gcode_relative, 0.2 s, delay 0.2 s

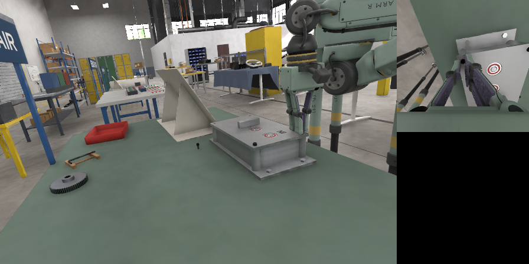R 536 -2 954, 0 0 -100, 84 -54 0, 8. Base. Camera 1068 248 1139, -60 -74 -30, -75 65 -12

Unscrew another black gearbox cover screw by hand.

G91 G1 X0.4 Y-0.8 Z0.1 A0.0 B0.0 C2.4 S18.6
